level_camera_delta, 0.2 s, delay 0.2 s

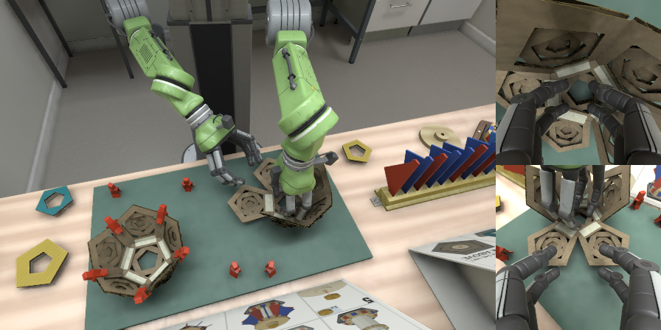R -1 551 392, 63 64 -44, -57 0 -82, 56, tips 18 -36 146, 18 36 146, -18 36 147, -18 -36 146. L 97 570 326, 0 100 1, 29 1 -96, 26, tips 18 21 147, 18 -21 147, -18 -21 146, -18 21 147. Base. Camera 609, 1 80 59, 100 -1 0

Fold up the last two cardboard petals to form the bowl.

R503518499499502499499t500501500i500500500m500501500r500499500 L501505501500500499499i500500501m500495502r500501500
